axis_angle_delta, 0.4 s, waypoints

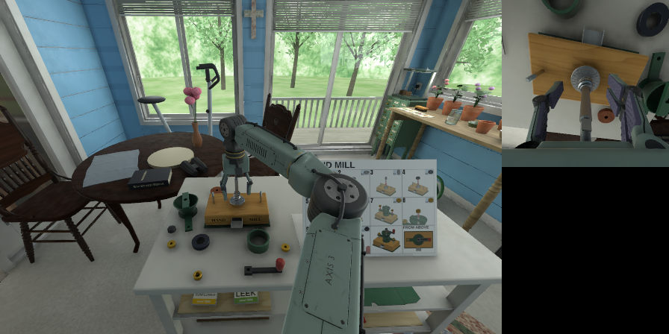R 817 129 112, 0 0 -100, -32 95 0, 74. Base. Camera 246 11 551, 86 10 -50, 12 -99 0

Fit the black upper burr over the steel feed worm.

position: -1.8 1.1 2.3; rotation: 0.40 0.91 0.15 0.3
